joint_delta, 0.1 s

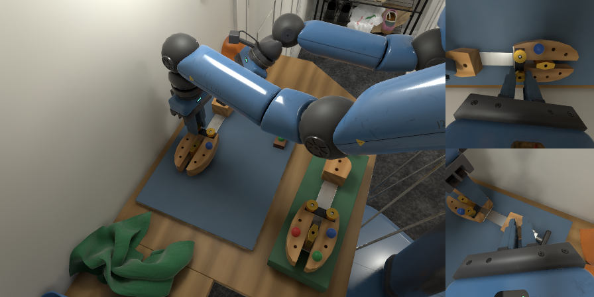R joints -10 5 95 20 -59 152, 594 -59 73, 59 40 -70, 56 -83 0, 13. L joints -15 35 62 0 -97 3, 617 72 66, 0 0 -100, 20 98 0, 20. Torso joints 803. Base. Camera 320 488 672, 28 -51 -82, -91 -40 -6

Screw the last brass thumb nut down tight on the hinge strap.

R500501494498500500500 L500501498500500233480 B500500500
